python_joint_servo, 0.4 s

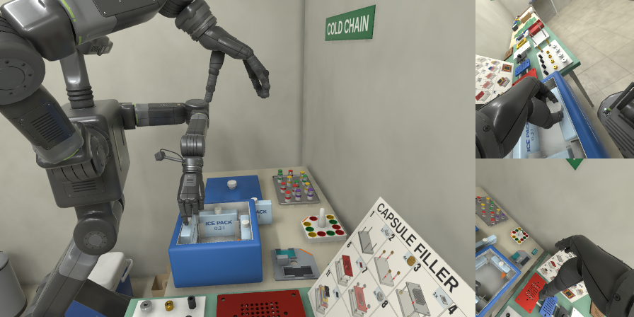R joints 4 132 31 105 121 -73 33, 378 -303 529, 0 0 -100, 100 0 0, 96, tips 15 -12 123, 21 106 124, 4 106 125, -13 107 122, -28 104 102. L joints 87 8 -99 110 87 -46 1, 240 -149 151, -7 1 -100, 21 98 0, 10, tips 15 -28 124, 15 -61 125, 7 -46 62, -10 -43 56, -22 -41 51. Torso joints 328. Base. Camera 235 -920 628, 20 91 -36, 97 -24 -6
right.servo_j([0.064, 2.302, 0.548, 1.824, 2.110, -1.273, 0.579])
right.gripper.move(0.096)
right.move_thumb(0.015, -0.012, 0.123)
right.move_index(0.021, 0.106, 0.124)
right.move_middle(0.004, 0.106, 0.125)
right.move_ring(-0.013, 0.107, 0.122)
right.move_little(-0.028, 0.104, 0.102)
left.servo_j([1.522, 0.131, -1.719, 1.926, 1.517, -0.794, 0.015])
left.gripper.move(0.010)
left.move_thumb(0.015, -0.028, 0.124)
left.move_index(0.015, -0.061, 0.125)
left.move_middle(0.007, -0.046, 0.062)
left.move_ring(-0.010, -0.043, 0.056)
left.move_little(-0.022, -0.041, 0.051)
torso.move(0.328)
base.move(0.000, 0.000, 0.000)

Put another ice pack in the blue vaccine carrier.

left.servo_j([1.496, 0.125, -1.766, 1.910, 1.480, -0.754, 0.010])
left.gripper.move(0.000)
left.move_thumb(0.018, -0.044, 0.120)
left.move_index(0.017, -0.047, 0.120)
left.move_middle(0.006, -0.046, 0.062)
left.move_ring(-0.010, -0.044, 0.056)
left.move_little(-0.021, -0.041, 0.051)
